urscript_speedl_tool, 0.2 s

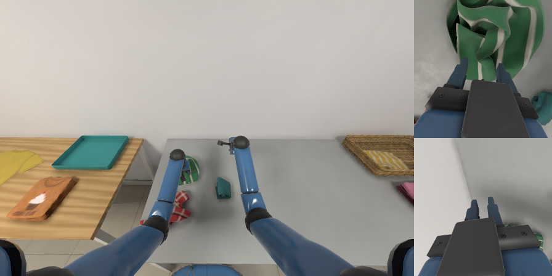R 153 627 608, -3 77 64, 4 64 -77, 22. L -150 755 503, 0 98 21, 99 -2 10, 62. Base. Head 0 42. Camera 1600, 0 67 74, 100 0 0

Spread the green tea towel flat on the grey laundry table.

speedl(in_tool([0.000, 0.000, 0.000, 0.00, 0.00, 0.00]), a=5) # right
rq_move(195) # right
speedl(in_tool([-0.012, 0.004, 0.072, 0.00, 0.00, 0.00]), a=5) # left
rq_move(88) # left
set_base([0.000, 0.000, 0.00])
set_head([0.00, 0.00])
